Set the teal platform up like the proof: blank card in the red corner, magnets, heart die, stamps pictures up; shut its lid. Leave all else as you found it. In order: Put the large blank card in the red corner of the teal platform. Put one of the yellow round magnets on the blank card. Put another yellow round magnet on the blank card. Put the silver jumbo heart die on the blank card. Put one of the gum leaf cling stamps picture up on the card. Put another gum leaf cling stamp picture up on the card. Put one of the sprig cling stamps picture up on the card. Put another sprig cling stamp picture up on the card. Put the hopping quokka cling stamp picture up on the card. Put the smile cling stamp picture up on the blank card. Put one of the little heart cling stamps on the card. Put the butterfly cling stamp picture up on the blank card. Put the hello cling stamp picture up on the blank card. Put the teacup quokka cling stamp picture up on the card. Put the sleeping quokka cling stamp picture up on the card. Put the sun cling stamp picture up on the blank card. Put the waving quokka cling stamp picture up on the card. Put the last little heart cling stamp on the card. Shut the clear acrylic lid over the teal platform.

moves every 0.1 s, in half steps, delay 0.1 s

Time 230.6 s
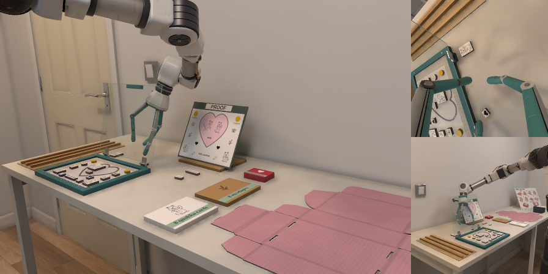C514 R436584582454589501588546486081t500476699i521512699m421546699e481485499

hold
hold
R495506493
R494516489500502500500
R492530485
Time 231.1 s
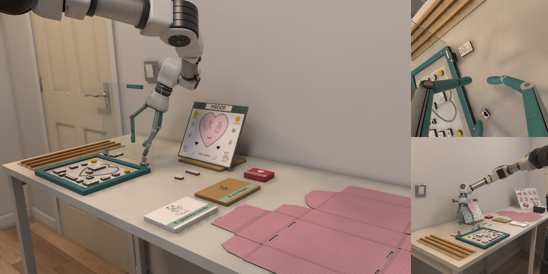C514 R435586582454589501588546486081t500476699i521512699m421546699e480485499

R491534486499502499500
R492534488
R494528492500500497500
R502516507503502494500
R511504523505502491500e491502516
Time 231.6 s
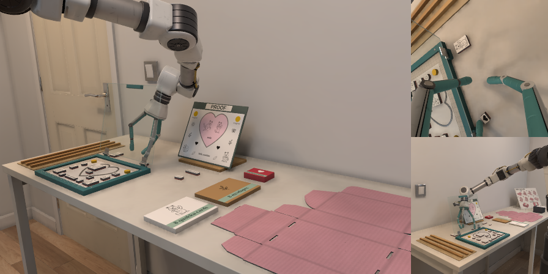C514 R435593580455589501588545485081t500476699i521512699m421546699e480488499

R518496537506502487500
R519494544508502485500
R519492547509502484500
R521494546509504484500
R522492547509504484500
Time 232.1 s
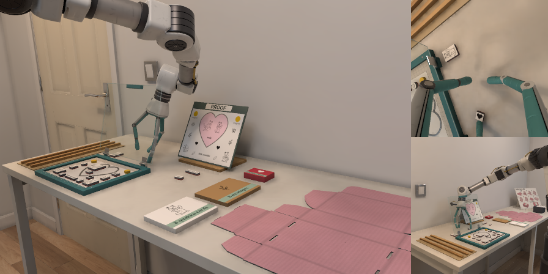C514 R439593589462592506591538485081t500476699i521512699m421546699e478488503

R522494547508504483500
R521494548508502483500
R521494546508502485500
R518488537506502487500
R513482528507502490500
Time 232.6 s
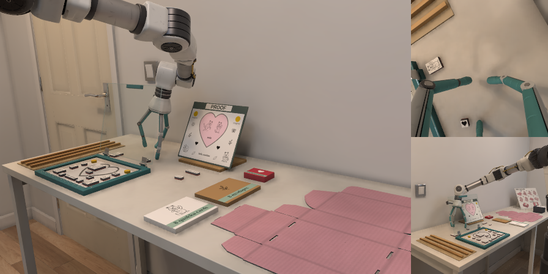C514 R445592599473596511595529485081t500476699i521512699m421546699e475489508

R508470515
R503460505
R500456500
R497460497
hold
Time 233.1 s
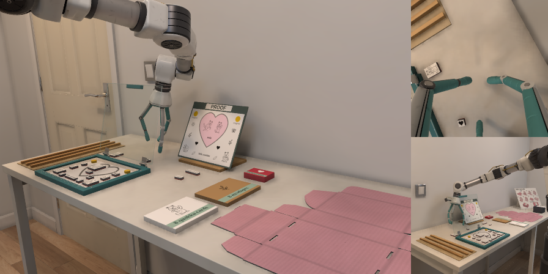C514 R446586602476596514595526485081t500476699i521512699m421546699e475486508

R499484499
hold
hold
hold
R500498492497508500500
R499498486496520502500
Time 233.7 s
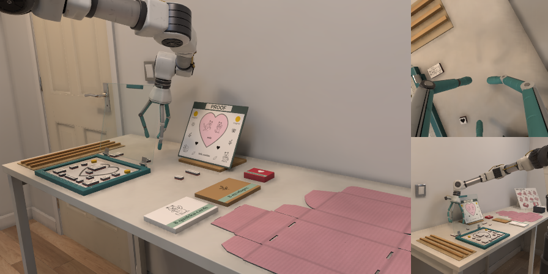C514 R446584603476596514595526485081t500476699i521512699m421546699e476485508

R501502472493540505500
R504502463492556506500
R505504456490568508500
R505504456489570509500
R502504462490560508500
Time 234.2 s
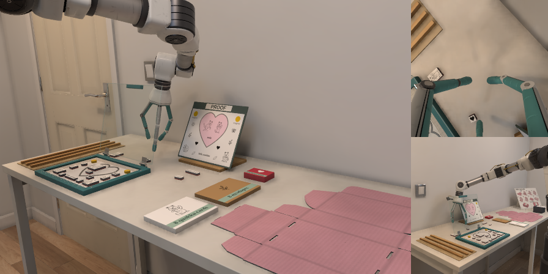C514 R447585597478596516584527454081t500476699i521512699m421546699e480482502

R501500472492544506500
R500498482496526504500
hold
R498498496
hold
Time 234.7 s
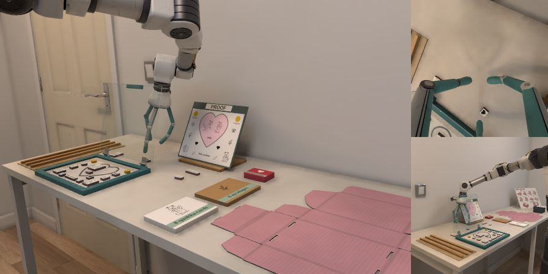C514 R448586593478596518569528433081t500476699i521512699m421546699e482480499

hold
R496506496
R493518493
R490530491
R488536489
R490534491
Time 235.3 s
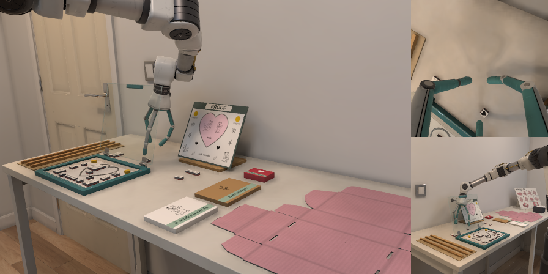C514 R447589592478596518569528433081t500476699i521512699m421546699e481482500

R493528493
R504516504
R518506513
R525498520
R524496519
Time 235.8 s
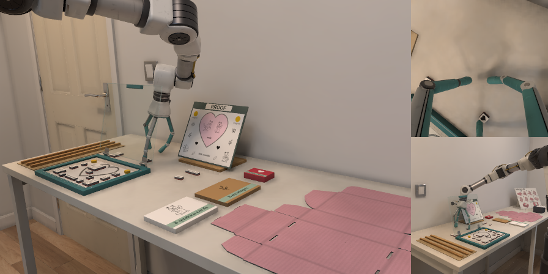C514 R447594592478596518569528433081t500476699i521512699m421546699e480484501

R516496512
hold
hold
hold
hold
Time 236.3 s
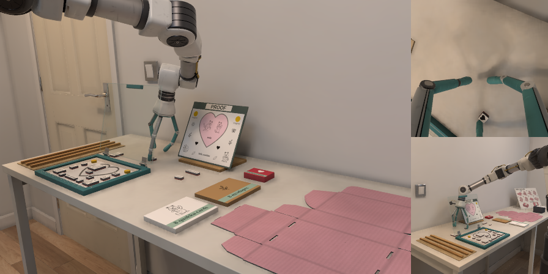C514 R451594595478596518569528433081t500476699i521512699m421546699e479485502

R506498505
R516498515
R525496526
R533496532
R533492532
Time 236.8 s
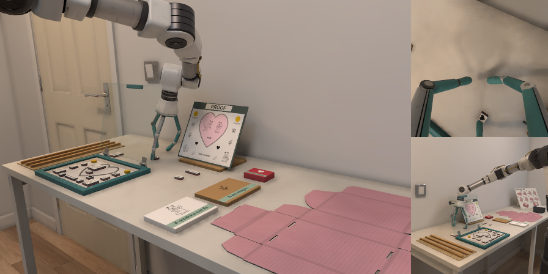C514 R455594599478596517569528433081t500476699i521512699m421546699e477487504

R530486530
R521474516
R513462504
R510456495
R507456493
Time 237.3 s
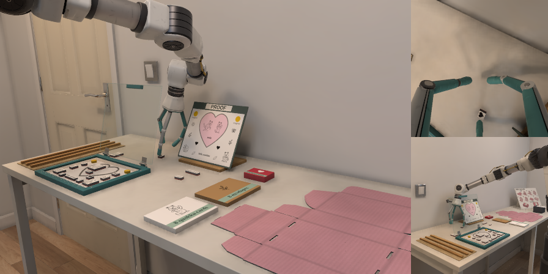C514 R460590603478596518569528433081t500476699i521512699m421546699e477486506

R503470494
hold
hold
hold
R486496501499496501500
R471494506497490503500
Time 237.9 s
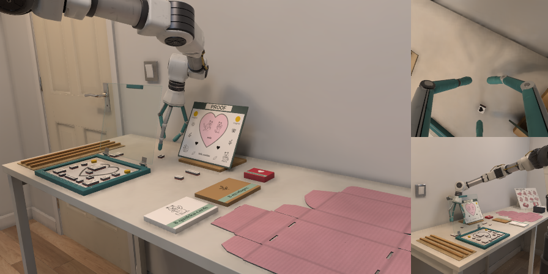C514 R460586602478596518569528433081t500476699i521512699m421546699e478485505

R441494514495482506500
R420494520495476509500
R401496526495472512500
R395496527495470512500
R390494527496470513500
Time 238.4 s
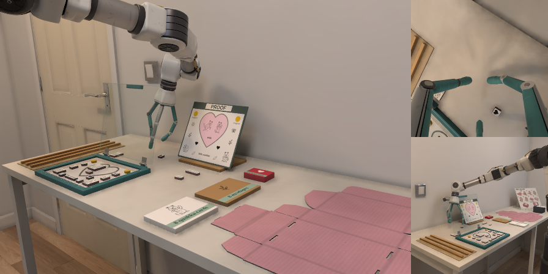C514 R444586606470595510577530444081t500476699i521512699m421546699e471490513

R391494526498468511500
R389492524502468510500
R389492524505468507500e446516551
R388492523506468505500
R388492523509468505500
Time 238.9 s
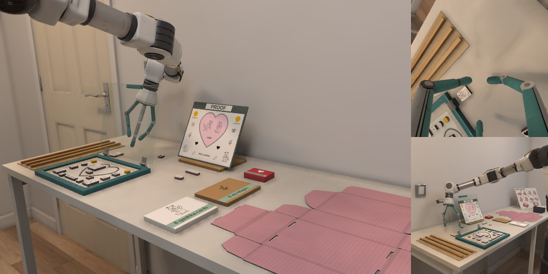C514 R424585611463593503585535461081t500476699i521512699m421546699e463494521

R392494521510470504500
R398496518510472504500
R417498506509478502500
R439502496
R466502490
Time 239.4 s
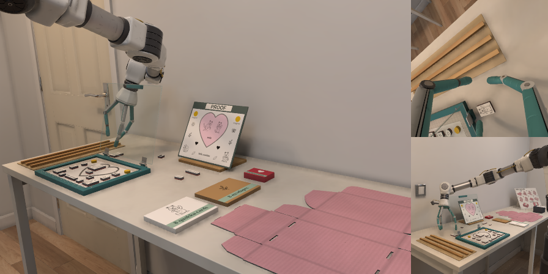C514 R402585615460592501590540481081t500476699i521512699m421546699e453496530

hold
hold
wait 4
R500496497
R500496497500498500500
hold
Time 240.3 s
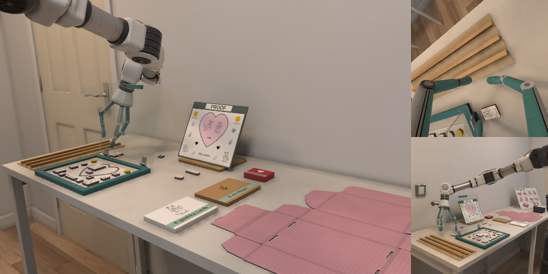C514 R401585615460591501590540482081t500476699i521512699m421546699e453497530

hold
hold
hold
Re499490504
Re501474511
R498496496e502466513
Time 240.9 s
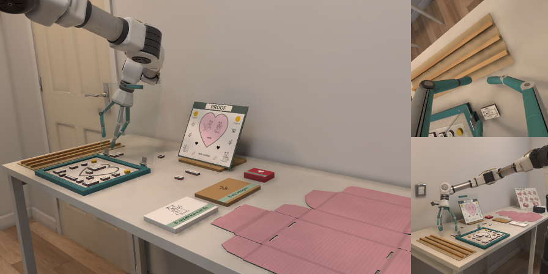C514 R400585614459591500590540482081t500476699i521512699m421546699e452496530

Re501464514
Re498466514
Re497464516
Re496466513
Re494466516
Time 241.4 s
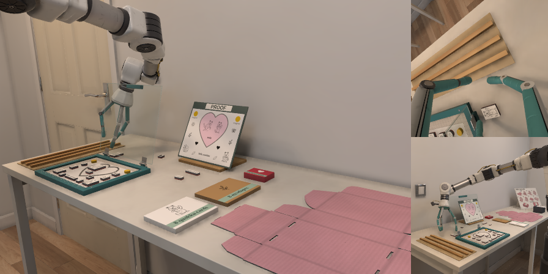C514 R400585614460591500590540482081t500476699i521512699m421546699e453487533

Re494466513
Re491466516
Re489466515
Re487468518
Re487472515
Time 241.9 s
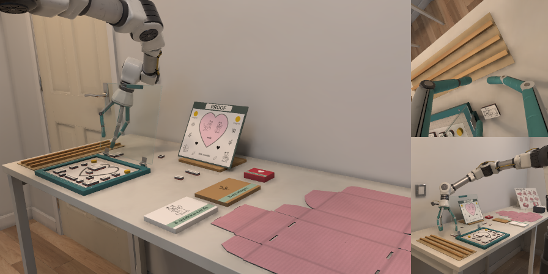C514 R400585614460591500590540482081t500476699i521512699m421546699e452478536

hold
hold
hold
hold
R496506496
R493516493500502500500
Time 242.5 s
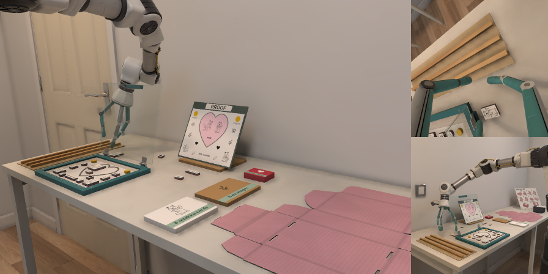C514 R400585614460591500590540482081t500476699i521512699m421546699e451476537

R490528491
R488534489
R489532488
R492528490501500499500
R500516503503500494500
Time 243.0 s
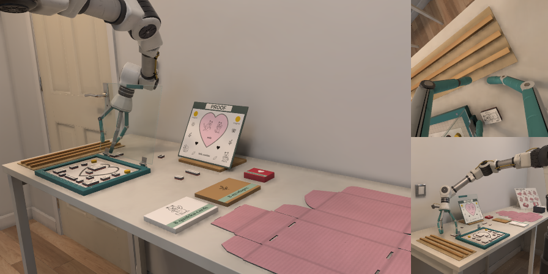C514 R399591613459591500590540481081t500476699i521512699m421546699e450479537

R511510515504500487500
R518502527503502481500
R524498533503502479500e467506522
R521496530502502480500e467508519
R518496525502500483500
